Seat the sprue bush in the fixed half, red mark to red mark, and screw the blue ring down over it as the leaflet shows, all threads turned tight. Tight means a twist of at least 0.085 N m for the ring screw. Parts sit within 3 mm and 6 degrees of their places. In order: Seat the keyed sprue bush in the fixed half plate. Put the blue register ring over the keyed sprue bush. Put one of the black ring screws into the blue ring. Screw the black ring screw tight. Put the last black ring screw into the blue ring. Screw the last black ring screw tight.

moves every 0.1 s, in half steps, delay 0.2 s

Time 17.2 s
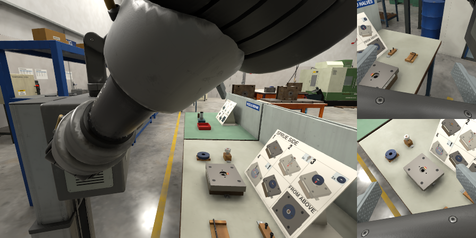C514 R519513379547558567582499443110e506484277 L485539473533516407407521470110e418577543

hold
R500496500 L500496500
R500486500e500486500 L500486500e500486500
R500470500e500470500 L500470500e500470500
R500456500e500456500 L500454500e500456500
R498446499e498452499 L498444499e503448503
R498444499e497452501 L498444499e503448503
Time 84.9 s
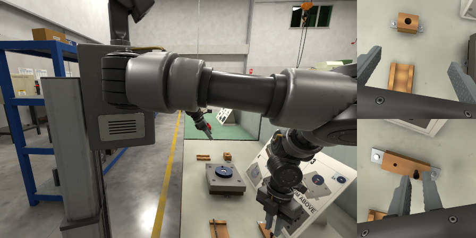C514 R573620355499600500547500412017e562512309 L552589497557582492487500401098e479501547

hold
hold
R498500499501502498483
hold
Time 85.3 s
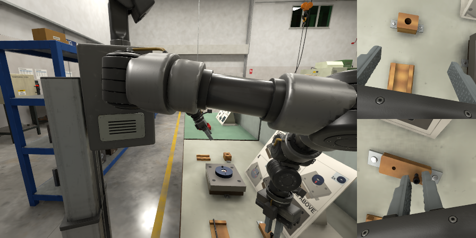C514 R573622355500600500547500412017e561513310 L552589497557582492487500401098e479501547

R498500499500500500500
hold
hold
hold
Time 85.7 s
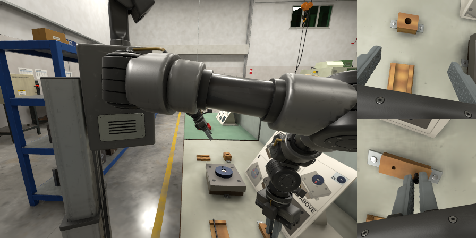C514 R573622355500600500547500412009e561513309 L552589497557582492487500401098e479501547

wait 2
R500490500
R498480504500498500500
R496462518500486500500
R491450535500468500500
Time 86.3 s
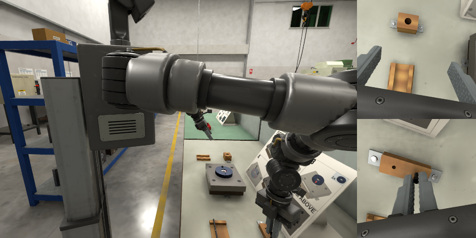C514 R573620355500600500547500412009e561512309 L552589497557582492487500401098e479501547

R484434556502442501500
R480426572500420500500e515438555
R476430585500406500500e517436575
R475440592498400499500
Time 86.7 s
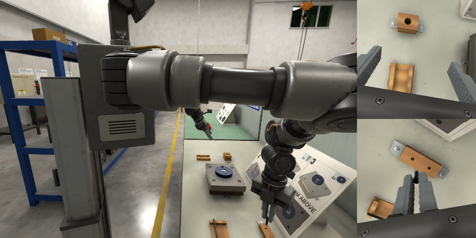C514 R570609364500600501574500433009e564503315 L552589497557582492487500401098e479501547

R474458589499398502500
R476472585499396502500
R477484582500394500500
R478492584500396500500
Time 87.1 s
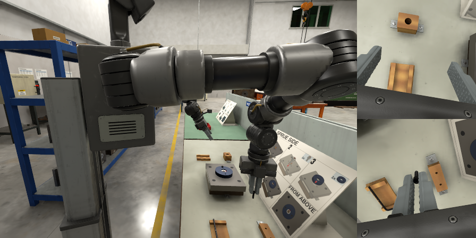C514 R565600382500600500600500496009e566494332 L552589497557582492487499401098e479501547

R476498590500396500500
R475500598502396501500e487486604
R472502604503398499500
R471504605501404498500
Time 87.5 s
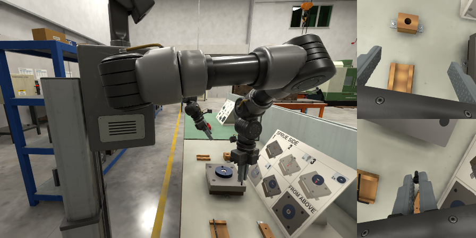C514 R561599399500600500578500562009e565492351 L552589497557582492487500401098e479501547

R471504596501416498500
R477504582500436500500
R484502556500460500500
R491502535500476500500
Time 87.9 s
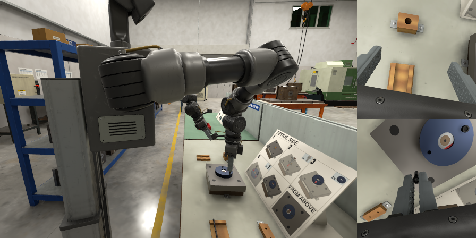C514 R556600418500600500532500595009e560491370 L552589497557582492487499401098e478501547

R495500515
R498500504502496501500
hold
hold
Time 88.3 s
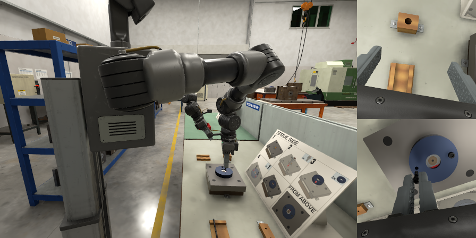C514 R554600423500600500522500598009e558491375 L552589497557582492487500401098e478501547

R500500500
R500502500
R500506500
R500510500
R500512500
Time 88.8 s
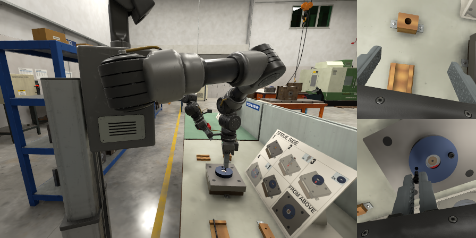C514 R554600423500600500522500598009e558492374 L552589497557582492487500401098e478501547

R500512500
R500512500
R500512500
R501512498
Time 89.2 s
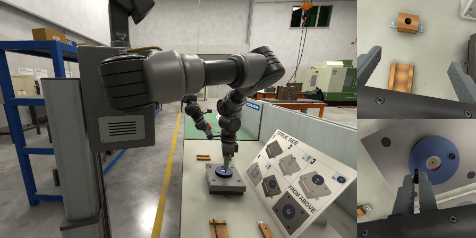C514 R554602423500600500522500598009e558494375 L552589497557582492487500401098e478501547

R501512498
R498512499
R498512499
R498512499
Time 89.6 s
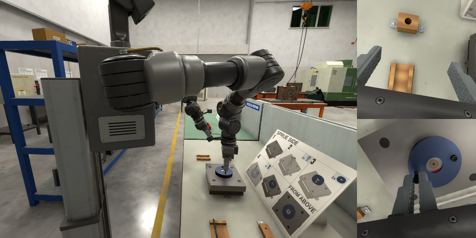C514 R555605423500600500522500598009e558496375 L552589497557582492487500401098e478501547

R500512500
R500512500
R500512500
R500512500
